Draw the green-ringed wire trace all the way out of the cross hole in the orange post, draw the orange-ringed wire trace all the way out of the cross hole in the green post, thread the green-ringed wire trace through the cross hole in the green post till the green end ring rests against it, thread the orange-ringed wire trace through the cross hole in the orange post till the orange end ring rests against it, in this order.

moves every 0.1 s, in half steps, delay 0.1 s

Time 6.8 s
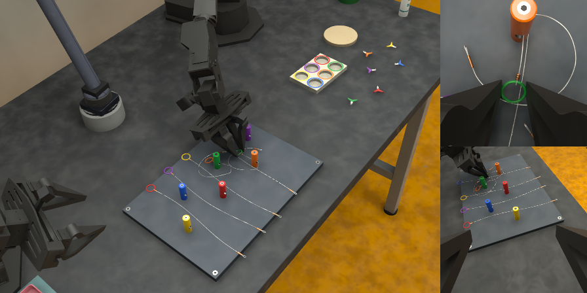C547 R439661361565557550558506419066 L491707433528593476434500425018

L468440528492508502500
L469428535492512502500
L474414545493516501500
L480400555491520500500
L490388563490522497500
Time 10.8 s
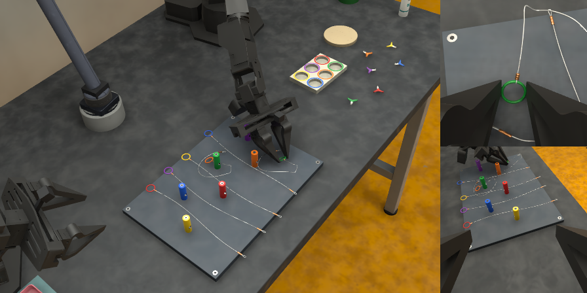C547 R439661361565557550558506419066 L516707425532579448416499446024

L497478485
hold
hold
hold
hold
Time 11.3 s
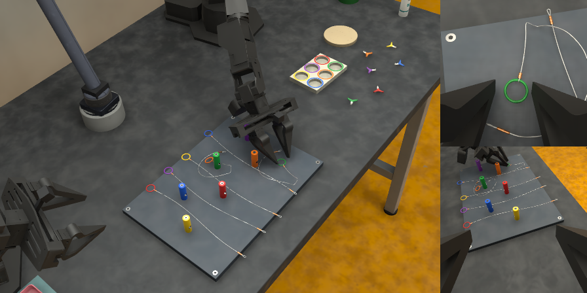C547 R439661361565557550558506419066 L515707425532579448416499446028

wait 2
L494460485494502499504
L487440486492502498512
L476412489
L463382488489502499508
L442364488487502499500
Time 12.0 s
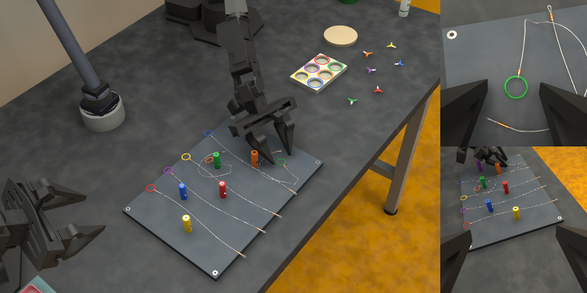C547 R439661361565557550558506419066 L515706426533580449416500446040

L424368492
L401392501487504499500
L382422509489504499500
L369456509492506498500
L365488511498506499500
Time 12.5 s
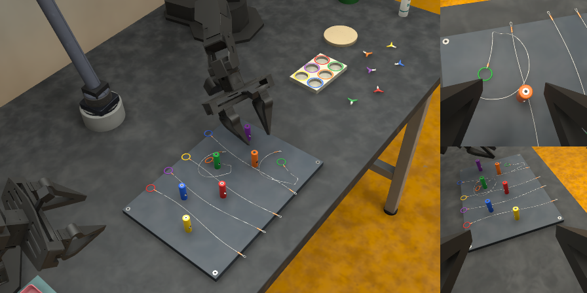C547 R439661361565557550558506419066 L501691427533578447415499447048

L373498506499506502500
L386502502500502504500
L414502498499500506500
L439496493499500506500
hold
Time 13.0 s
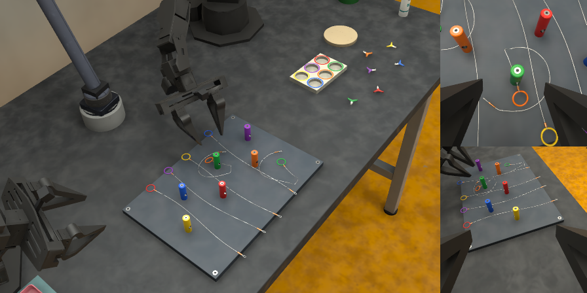C547 R439661361565557550558506419066 L477693429530580448414499449048

L485486489
L492482489
hold
hold
L502496492496500500496
L511512492497500501484
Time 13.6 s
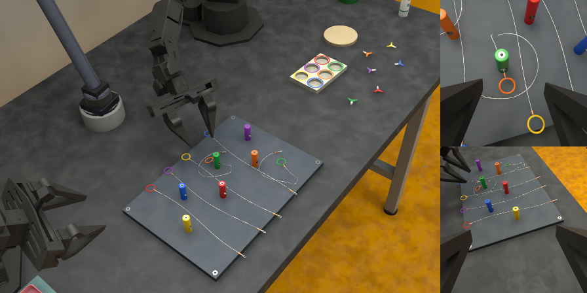C547 R439661361565557550558506419066 L473695430529581449414499449048

L517532491497500498500
L524548490498500499494
L525550489
L519542487
L513528489
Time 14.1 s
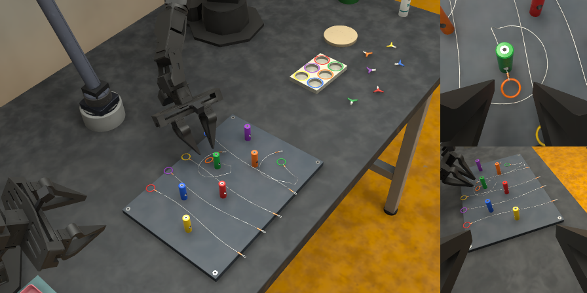C547 R439661361565557550558506419066 L476702428530581449414500449030

L508516491
L506506494
hold
hold
hold
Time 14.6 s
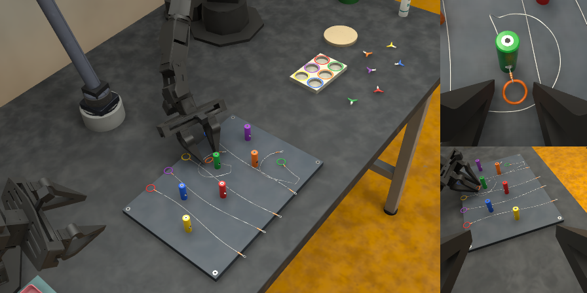C547 R439661361565557550558506419066 L477707428529581449414500449030

L505490496496498500480
hold
hold
L502492497498500499500
hold
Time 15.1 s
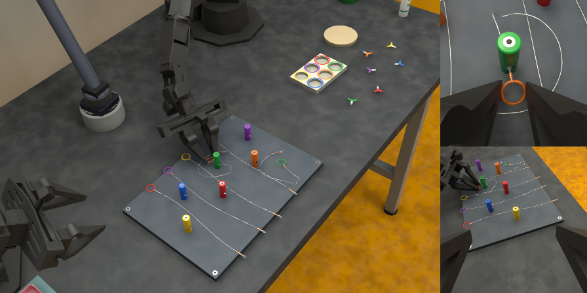C547 R439661361565557550558506419066 L477707427530580449414499449018

hold
hold
hold
hold
hold
hold
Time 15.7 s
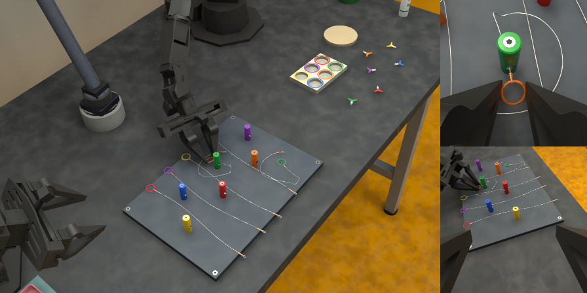C547 R439661361565557550558506419066 L477708427530580449414500449018

hold
hold
hold
hold
hold
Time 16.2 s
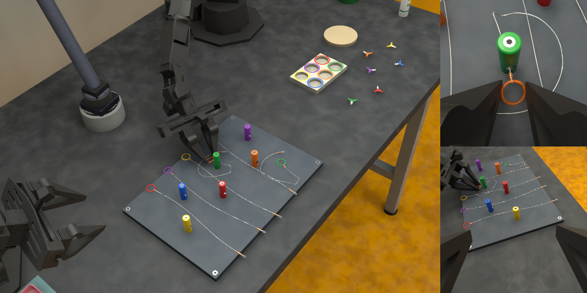C547 R439661361565557550558506419066 L477708427530580449414500449018

hold
L497484496497502501500
L494474499
L487466499496502503500
L479458500497500505500
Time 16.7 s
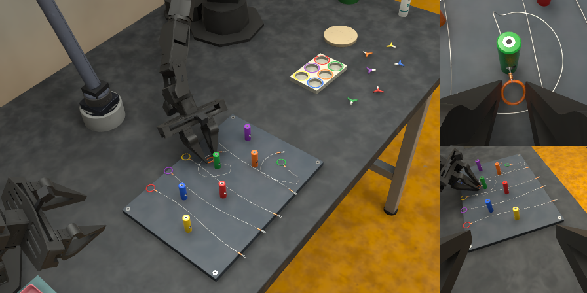C547 R439661361565557550558506419066 L477708427530580449414500450018

L470452504502498508500
L464450507508494511500
L461454508512486516500
L464460507514478520500
L468464507517472523500
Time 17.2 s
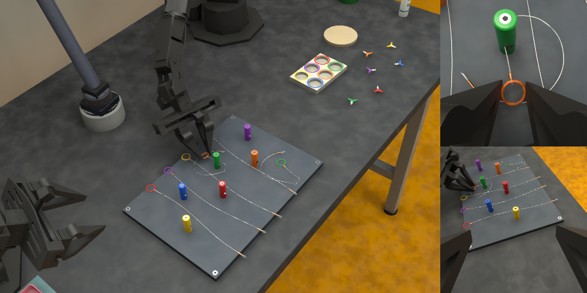C547 R439661361565557550558506419066 L474707431528586457416501446018

L472466509519470524500
L473462515517476523500
L478450522513484521500
L486442538512496516500
L492428551508508514500
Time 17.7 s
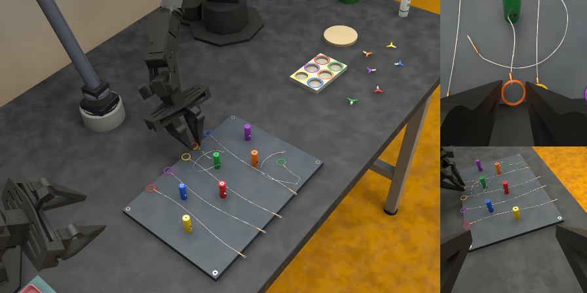C547 R439661361565557550558506419066 L468704436522594475426499433018

L499408564506518510500
L503398575502522508500
L510386584501518507500
L515376591501514507500
L519372600501508507500
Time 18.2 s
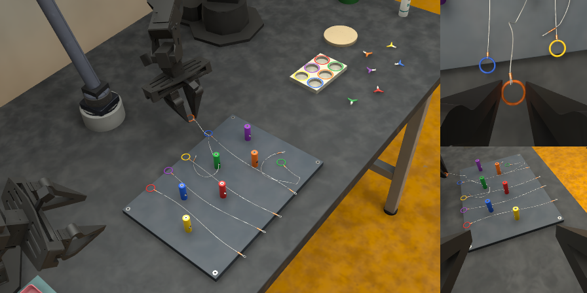C547 R439661361565557550558506419066 L467693449514597481420500440018

L525370606502504505500
L527372607502500505500
L530376602
L533396580496496503500
L533420555490494497500
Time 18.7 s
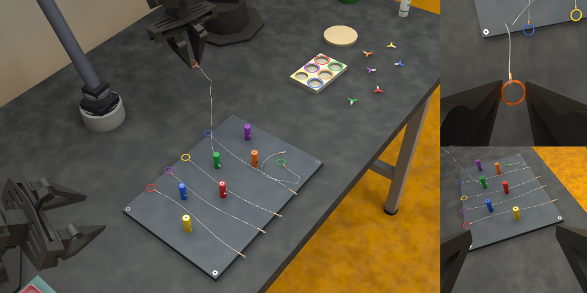C547 R439661361565557550558506419066 L471671469510598484418499443018

L532452520482494492500
L530478487474494485500
L532508451468492480500
L532530426464492475500
L532546415465492473500
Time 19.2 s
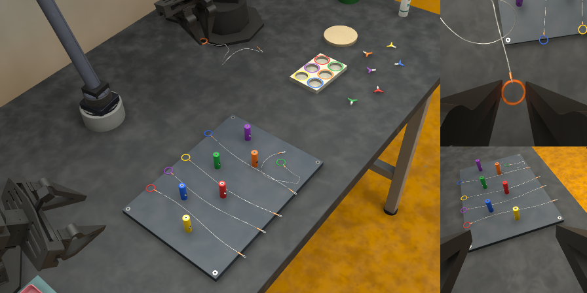C547 R439661361565557550558506419066 L477663472517595476420499440018

L529556415468494475500
L523558430473496478500
L516560447479498484500
L507560463484500488500
L500562472
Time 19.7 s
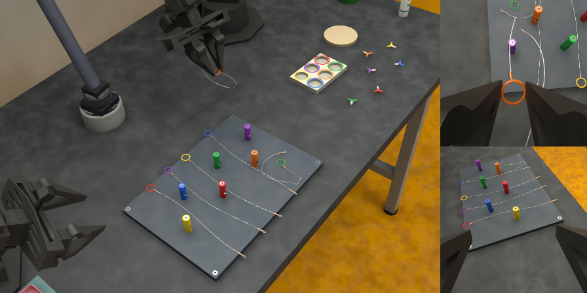C547 R439661361565557550558506419066 L483675458534585460424499435018

L495562476492502493500
L494564478
L493570475
L496574470495502497500
L494572462494502499500
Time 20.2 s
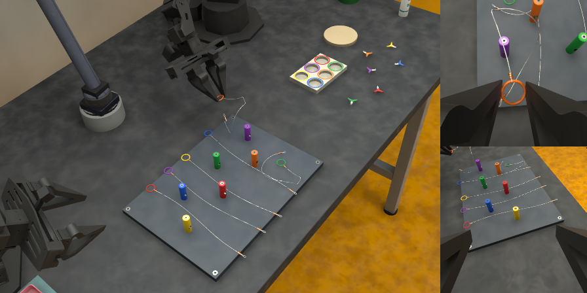C547 R439661361565557550558506419066 L484688453537582456425499434018

L492564457492502498500
L492552461492502498500
L493540464490502497500
L493524471490504497500
L494514478
